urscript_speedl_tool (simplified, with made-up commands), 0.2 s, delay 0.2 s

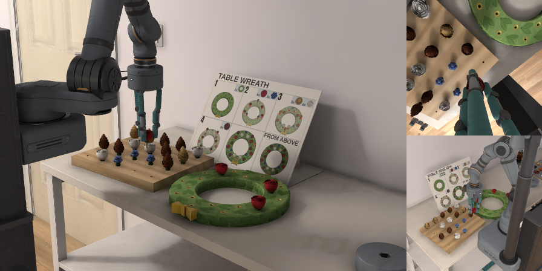R -162 501 1608, -1 100 1, 71 1 -70, 35. Camera 649, 0 30 95, 100 -1 0

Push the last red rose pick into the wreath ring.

speedl(in_tool([0.038, 0.223, 0.038, 0.00, 0.00, 0.00]), a=5)
rq_move(196)
